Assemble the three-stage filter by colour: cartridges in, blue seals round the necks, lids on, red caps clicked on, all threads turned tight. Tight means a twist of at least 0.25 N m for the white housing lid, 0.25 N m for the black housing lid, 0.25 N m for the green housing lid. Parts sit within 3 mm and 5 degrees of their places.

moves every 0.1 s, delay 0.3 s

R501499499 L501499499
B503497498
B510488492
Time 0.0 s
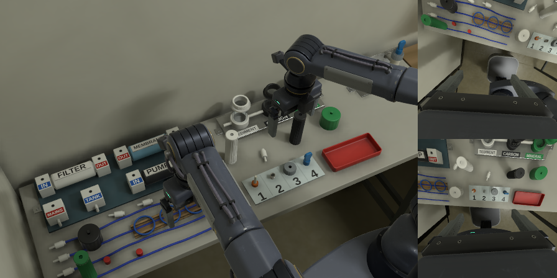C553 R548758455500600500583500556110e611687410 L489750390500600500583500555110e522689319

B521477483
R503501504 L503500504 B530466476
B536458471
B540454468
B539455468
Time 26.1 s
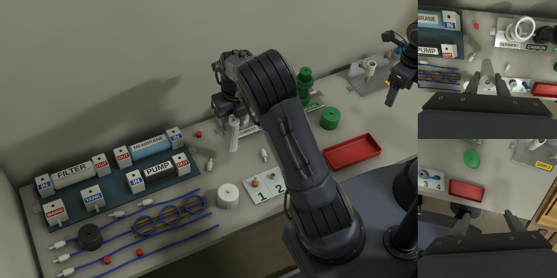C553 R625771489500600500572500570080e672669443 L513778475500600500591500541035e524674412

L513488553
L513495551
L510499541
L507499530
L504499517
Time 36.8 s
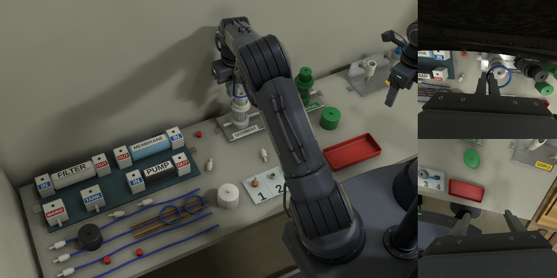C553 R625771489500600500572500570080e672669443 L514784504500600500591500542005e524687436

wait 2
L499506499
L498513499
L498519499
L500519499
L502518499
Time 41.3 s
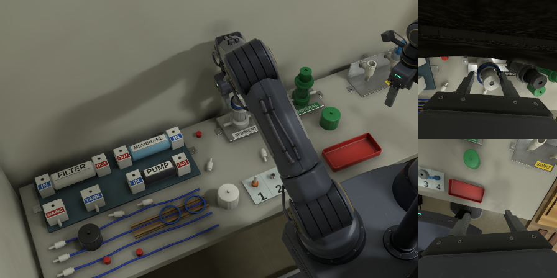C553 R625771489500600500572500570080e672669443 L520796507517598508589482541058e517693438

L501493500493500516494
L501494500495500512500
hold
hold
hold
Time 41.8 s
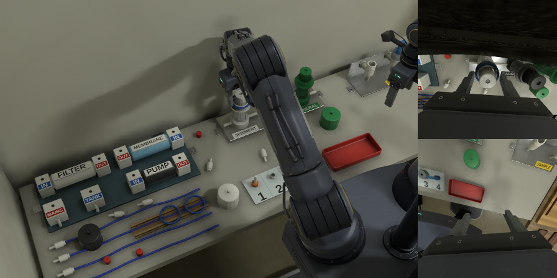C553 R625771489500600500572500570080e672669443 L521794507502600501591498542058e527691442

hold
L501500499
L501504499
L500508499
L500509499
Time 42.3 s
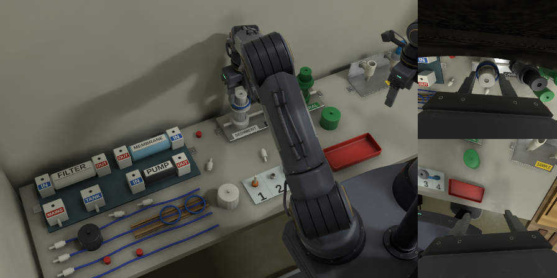C553 R625771489500600499572500570080e672669443 L521794507500600500591500542052e527691443

L500508499
L500508499
L500508499
hold
L500503499
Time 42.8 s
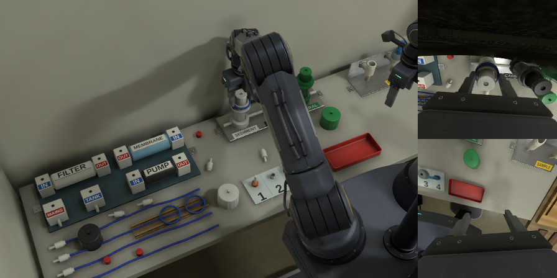C553 R625771489500600500572500570080e672669443 L521797507500600500591500542053e527692444

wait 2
L500488499e497497495
L499472498500500500466
L495454492
L491448483
L479465466
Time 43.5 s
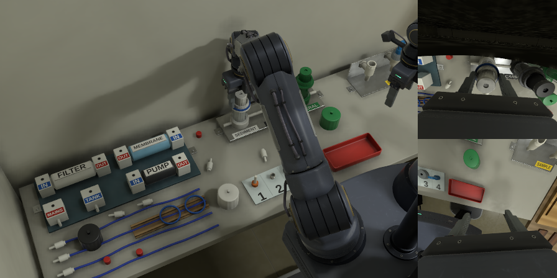C553 R625771489500600499572500570080e672669443 L521796507500600500591500542052e526691442

L468486451
L462501443
L462503441
L463504441
L463505441
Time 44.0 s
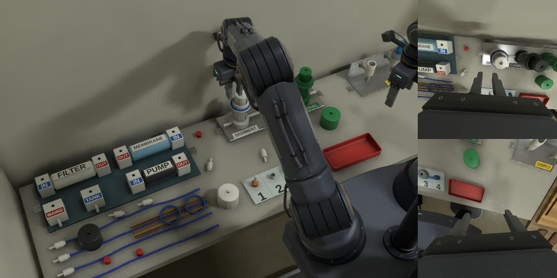C553 R625771489500600499572500570080e672669443 L511780492500600501591500542019e522680423

L464509443
L463515443
L465520445
L464523444
L465524445
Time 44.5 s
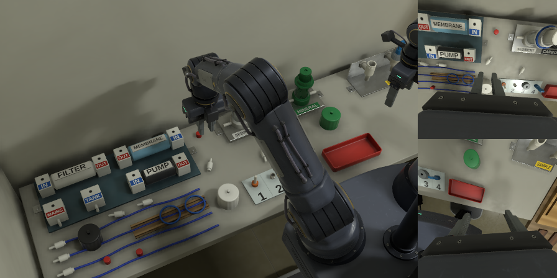C553 R625771489500600499572500570080e672669443 L489784460500600501591500542019e517676406

L466524446500499500500
L467525449
L470526453
L478528465
L488526479
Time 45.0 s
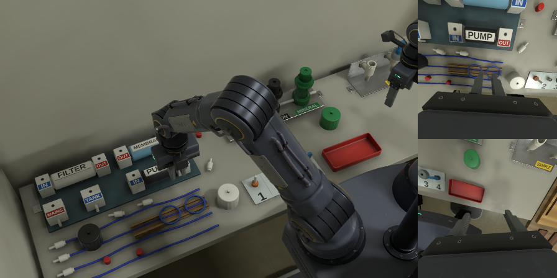C553 R625771489500600500572500570080e672669443 L473796435500600501590499543019e510679399

L496518492
L499509497
hold
hold
hold
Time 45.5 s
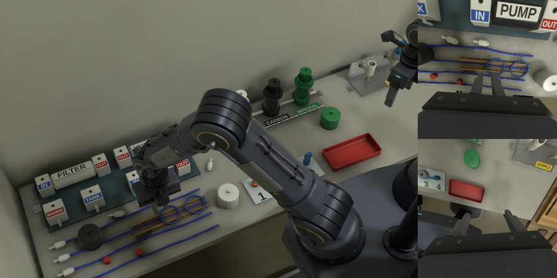C553 R625771489500600500572500570080e672669443 L464808423500600500590500543019e503685399

L501500500
hold
L501506499
L501518499
L501527500
L501530500
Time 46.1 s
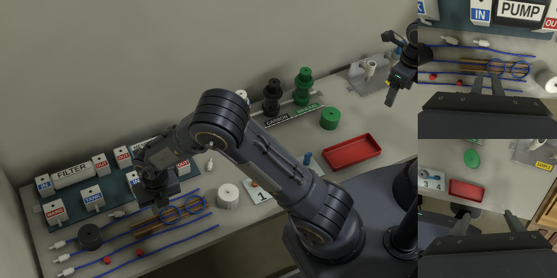C553 R625771489500600500572500570080e672669443 L464809423500600500590500543019e502686400

L501523500
L501513499
L501505499
L501502499
hold
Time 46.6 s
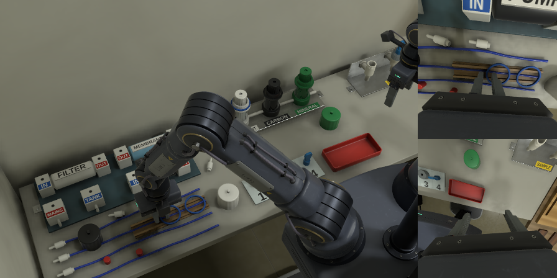C553 R625771489500600500572500570080e672669443 L464821423500600500590500543019e495693404

L501501500500500500482
hold
hold
hold
hold
hold
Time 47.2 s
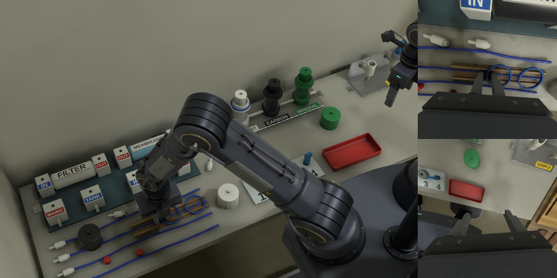C553 R625771489500600500572500570080e672669443 L464822423500600500590500543018e495693404

hold
hold
L501487499
L501472499
L501454499
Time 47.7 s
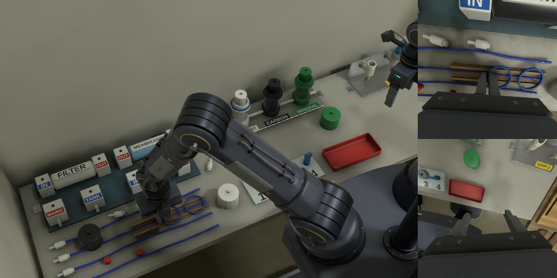C553 R625771489500600500572500570080e672669443 L464822423500600500590500543005e495693404

L503445502
L512447513
L522455526
L532468538
L537477545
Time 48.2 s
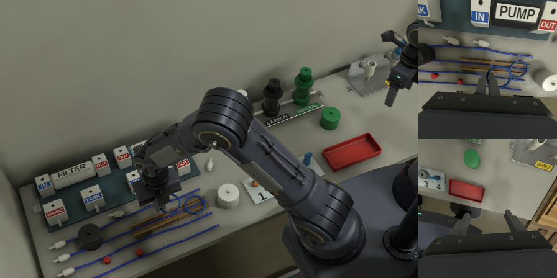C553 R625771489500600500572500570080e672669443 L466801425499600501590500543005e507681397

L540482549
L540483548
L540482549
L539483548
L539485548
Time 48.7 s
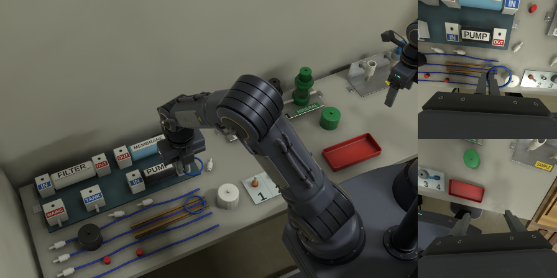C553 R625771489500600500572500570080e672669443 L484788447500600500590500543005e516676400

L539488548500501500500
L541493550
L541498550
L540501549
L540501549
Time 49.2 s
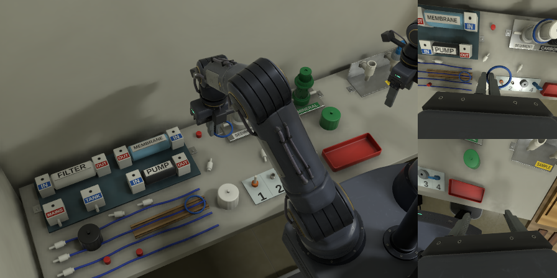C553 R625771489500600500572500570080e672669443 L504782472499600500591501542005e521676412

L540501550
L539502548
L539502547
L535502543
L529502535
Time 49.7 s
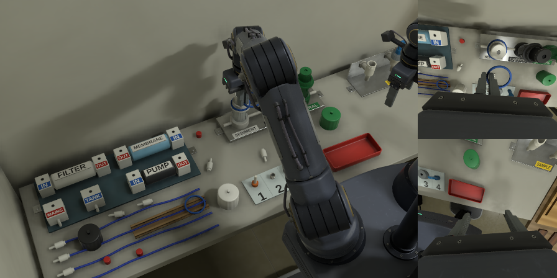C553 R625771489500600500572500570080e672669443 L527783500500600499591501542005e528682432

L520503525
L512503514
L505502506
L502501501
hold
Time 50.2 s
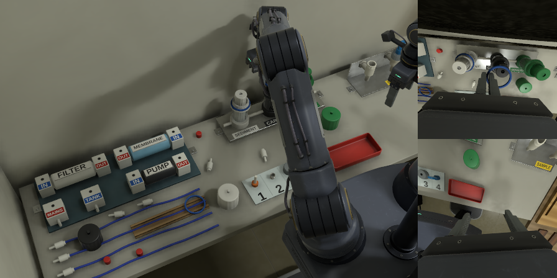C553 R625771489500600500572500570080e672669443 L538784515500600500591501542005e535689445

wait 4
L499499499
L499499498
hold
hold
hold
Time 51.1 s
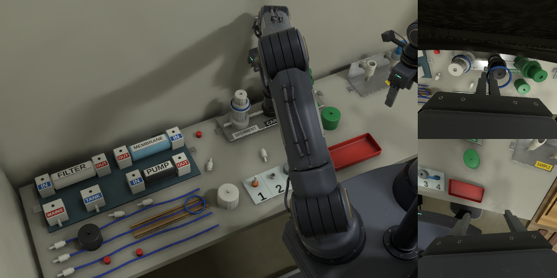C553 R625771489500600499572500570080e672669443 L539785515500600500591500542005e535690445

L499506500
L498513500
L498519499
L499519499
L500517499
L501514499
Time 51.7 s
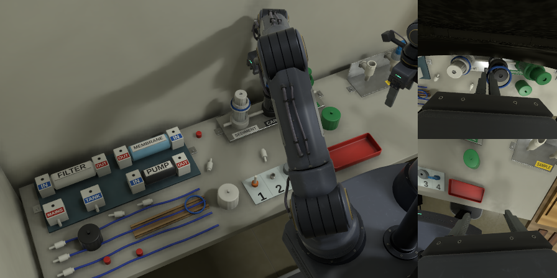C553 R625771489500600499572500570080e672669443 L538789515500600500591500542005e535692447

L501508500
L501504500500500500510
L501500500500500500507
hold
hold
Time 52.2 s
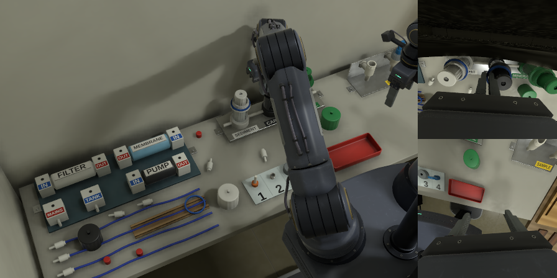C553 R625771489500600499572500570080e672669443 L539796516500600500591500542005e535694450

hold
hold
L501499499
L499498498
L497494497
L497478497
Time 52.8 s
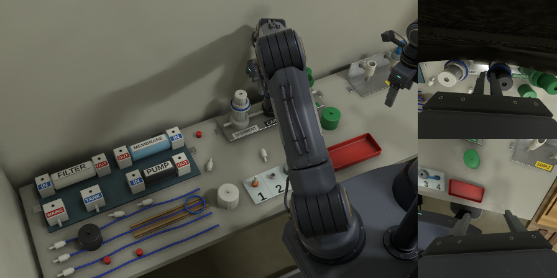C553 R625771489500600499572500570080e672669443 L538795515500600500591501542012e535694450

L499465498
L506470502
L513487505500500500540
L516500507500500500540
L515503506500500500540
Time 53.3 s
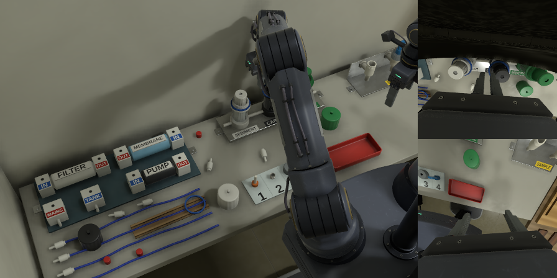C553 R625771489500600500572500570080e672669443 L538785515500600500591500542012e535690446

L509503503500500500540
L504502501500500500534
hold
L500500499
hold
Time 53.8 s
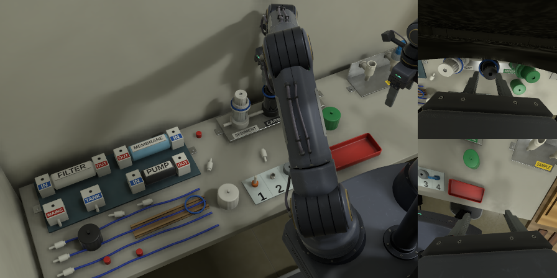C553 R625771489500600499572500570080e672669443 L544786518500600500591501542053e538692448

hold
L500507499501500498500
L500515499502500497500
L498518498
L497515497
L498512497500500499500
L500510498501500498500
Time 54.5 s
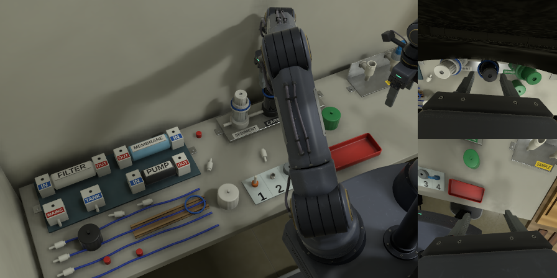C553 R625771489500600499572500570080e672669443 L544790518502600501591498542058e536693449

L502507500504500493500
L503504501506500488500
L505501502505500488500
L506499502503500493500
L504498500501500499500
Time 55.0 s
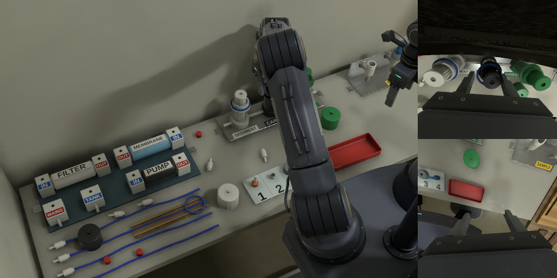C553 R626771489500600500572500570080e672669443 L544796518509599504590490542058e531695449

L501497499498500505500
L501494499495500512500
L501493499493500516494
L501495500495500512500
hold
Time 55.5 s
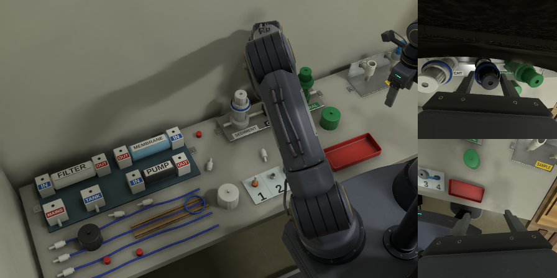C553 R625771489500600500572500570080e672669443 L545795519513599506590486541058e533695450

hold
hold
L500503498
L500507498
L500509499
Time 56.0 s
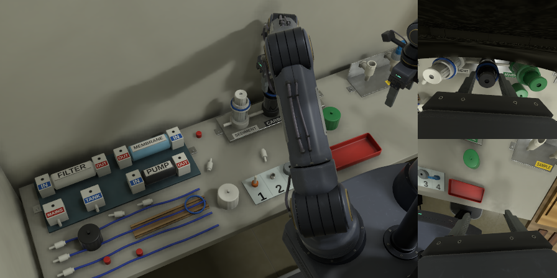C553 R625771489500600499572500570080e672669443 L546794519499600500591500542053e539695452

L500508499
L500508499
L500508499
L500506499
hold
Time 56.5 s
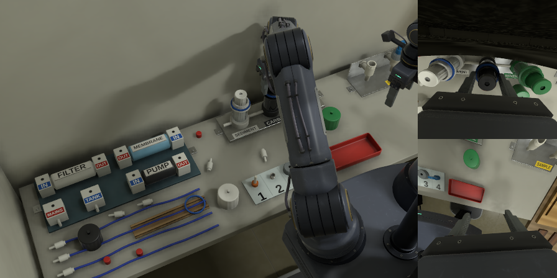C553 R625771489500600500572500570080e672669443 L546797519500600500591500542053e539696453

L500503499
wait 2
L500489499
L499474498500500500466
L497456495
L493451488
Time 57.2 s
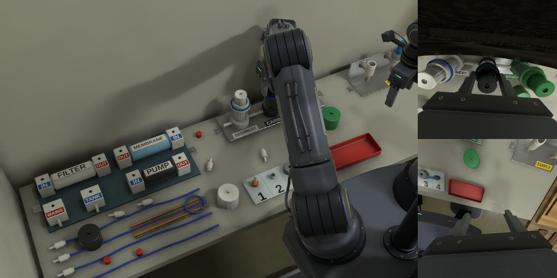C553 R625771489500600499572500570080e672669443 L546797519500600500591500542053e539696453

L481466472e485477470
L469488456
L462503447
L462507447
L463509447
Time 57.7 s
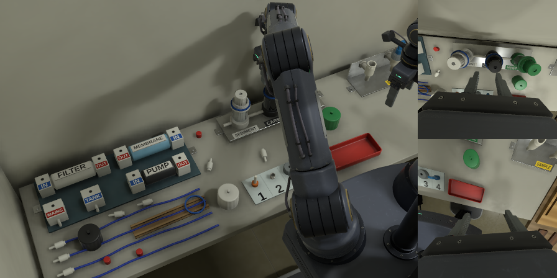C553 R626771489500600499572500570080e672669443 L538781508500600501591500542023e533685439

L463510447
L462512447
L463514448
L463515447
L463515447499499500500
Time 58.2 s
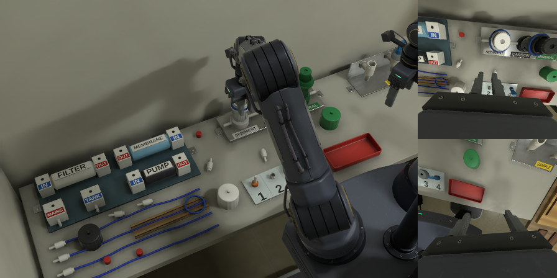C553 R625771489500600499572500570080e672669443 L519786482500600501591500542019e524678421

L463515448
L464515448
L463515447
L464515448
L465517451
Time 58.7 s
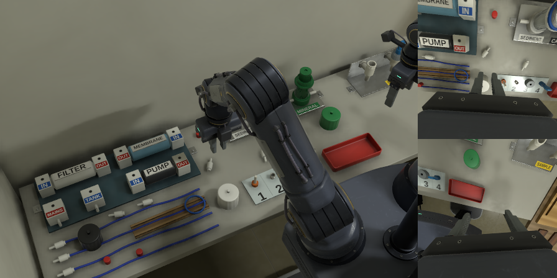C553 R625771489500600499572500570080e672669443 L499794456500600500591500542019e518676407

L469519455
L477521467
L488521481
L495517492
L499509497
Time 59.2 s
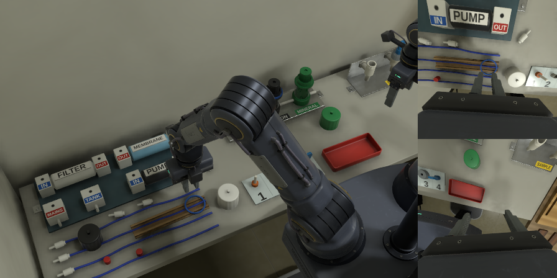C553 R625771489500600500572500570080e672669443 L483803433500600500591500543019e511679400

L500503499
hold
hold
hold
hold
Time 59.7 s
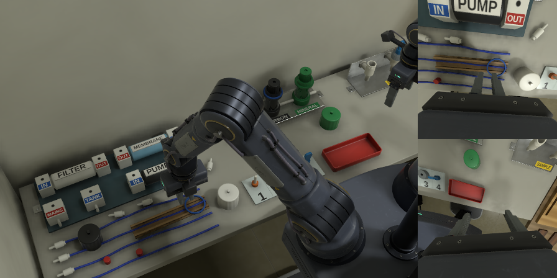C553 R625771489500600500572500570080e672669443 L481808431500600500591500542019e508682402

hold
L502499500
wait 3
L501512500
L501525500
L501531499
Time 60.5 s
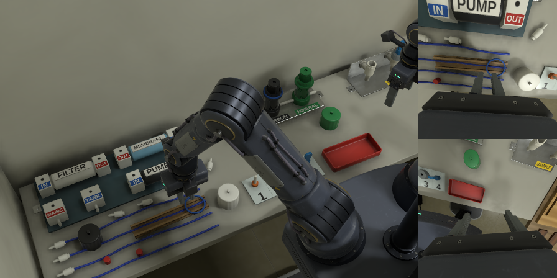C553 R625771489500600500572500570080e672669443 L482808431500600500591500542019e508681402

L501527499
L501518499
L501510500
hold
L501501500
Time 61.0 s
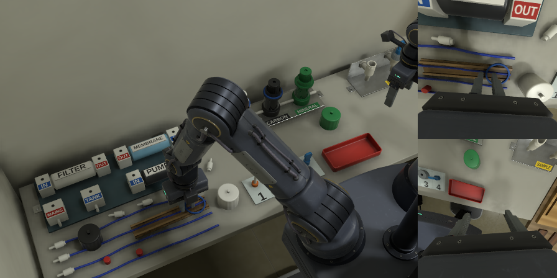C553 R625771489500600500572500570080e672669443 L482821431500600500591500542019e501689410

hold
L501499499500500500482
hold
hold
hold
hold
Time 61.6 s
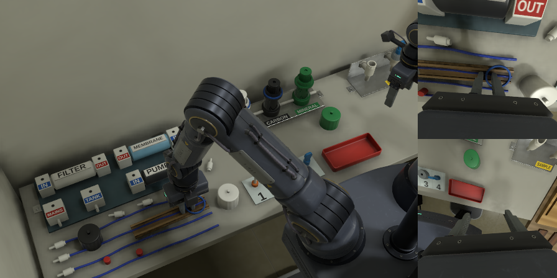C553 R625771489500600500572500570080e672669443 L482822431500600500590500543017e500690410

hold
hold
hold
L501486499
L501470499
L501451500
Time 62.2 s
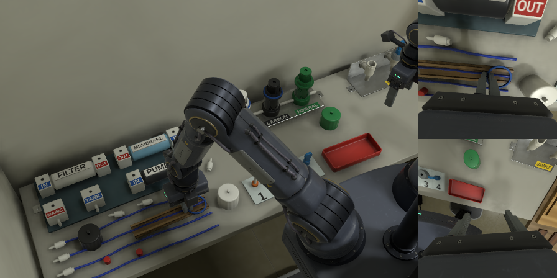C553 R625771489500600500572500570080e672669443 L482822431500600500591500543005e500690410

L503444503
L515450516
L527462531
L537476543
L541485548
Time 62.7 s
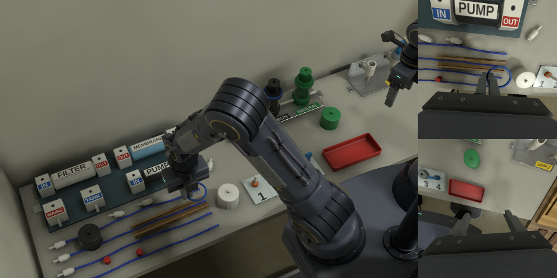C553 R625771489500600500572500570080e672669443 L485798435500600500590500543005e513677399

L544490551
L544490550
L544490549
L543490549
L544490551
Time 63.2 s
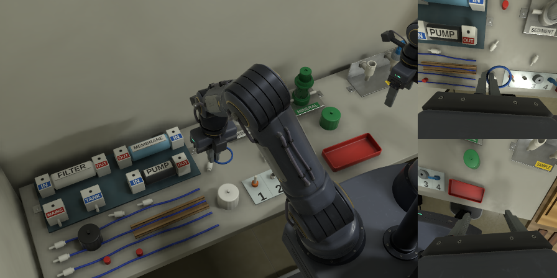C553 R625771489500600500572500570080e672669443 L504791458500600499590501543005e520675407

L543490550
L542490548501501500500
L543490549
L544491550
L543492550
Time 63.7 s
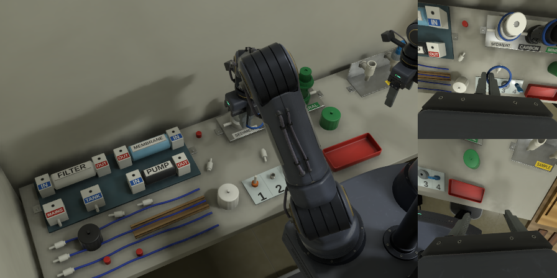C553 R625771489500600500572500570080e672669443 L529786486499600500591501542005e527678423

L542494550
L542496549
L541499547
L539500544
L533501537
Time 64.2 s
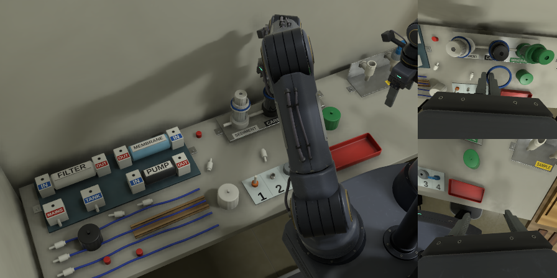C553 R625771489500600500572500570080e672669443 L549783509500600499591501542005e538686442

L523501526
L512501514
L505501506
L501501501
hold
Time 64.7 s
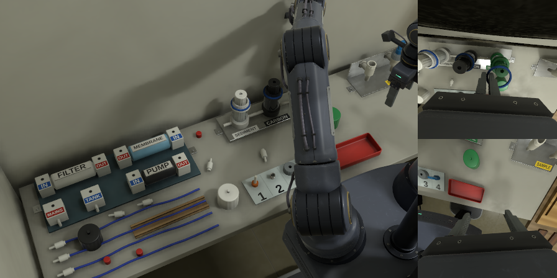C553 R626771489500600500572500570080e672669443 L564784526500600500591500542005e549696455

L500500499
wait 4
L498499498
hold
hold
hold
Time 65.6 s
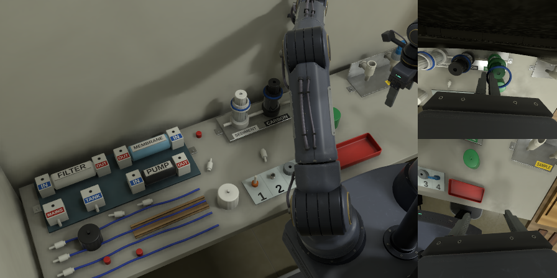C553 R626771489500600499572500570080e672669443 L564785527500600500591500542005e549697455

L497506499
L496512499
L496518499
L499520499
L501519499
L502514499
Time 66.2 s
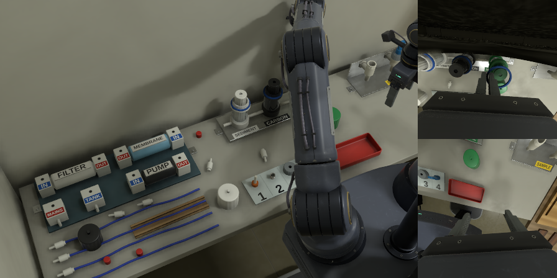C553 R625771489500600499572500570080e672669443 L563788527500600500591500542005e548698456

L502508500
L501503500500500500510
L501500500500500500507
hold
hold
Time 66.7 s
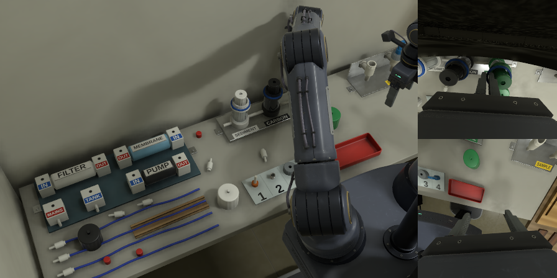C553 R626771489500600499572500570080e672669443 L563795527500600500591500542005e549701458

L501499499
L498498498
L496494497
L496478497
L499465498e494488491
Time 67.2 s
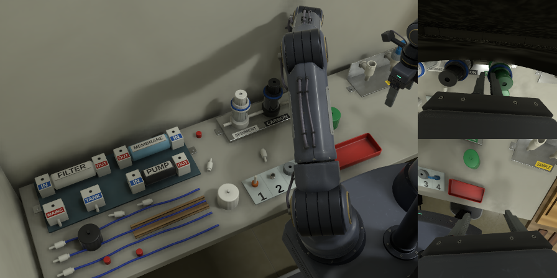C553 R625771489500600499572500570080e672669443 L563795527499600500591501542012e549701458

L506470502e499493495
L511487505500500500540
L515500506500500500540
L515503505500500500540
L509503503500500500539
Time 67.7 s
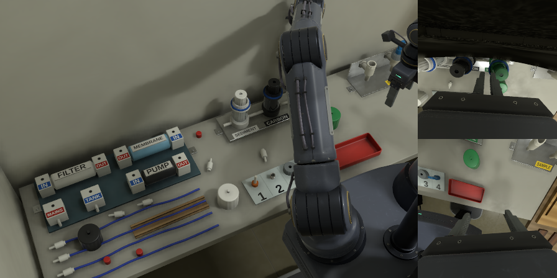C553 R625771489500600500572500570080e672669443 L564785527500600500591500542012e548698456

L504502501
hold
hold
hold
hold
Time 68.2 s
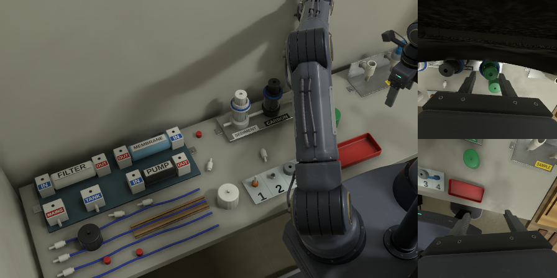C553 R626771489500600499572500570080e672669443 L569786530500600500591500542058e551700458

hold
L500507498501500498500
L500515498502500497500
L499517498
L498515498
L497513498500500499500
L498511498501500498500
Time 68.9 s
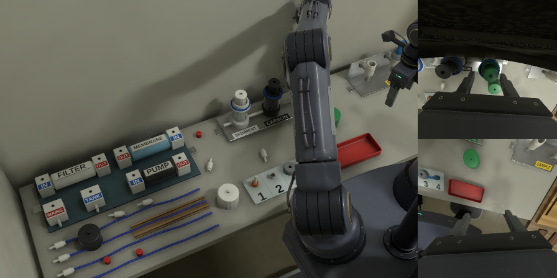C553 R626771489500600499572500570080e672669443 L569790529502600501591498542058e550701458

L502507500504500492500
L504503501506500488500
L505501501505500489500
L505498501503500493500
L504497501501500499500
